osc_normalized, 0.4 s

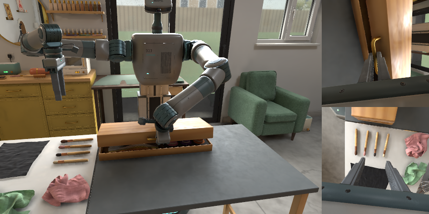R 425 -482 308, -1 0 -100, 100 1 -1, 58. L 512 -58 104, -66 0 -75, -75 -2 66, 10. Base. Camera 1376 -187 600, -92 15 -36, 15 99 1

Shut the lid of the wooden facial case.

[0.000, 0.000, 0.000, 0.000, 0.000, 0.000, 0.09, 0.007, 0.000, -0.047, 0.000, 0.015, 0.000, 0.88, 0.000, 0.000, 0.000]
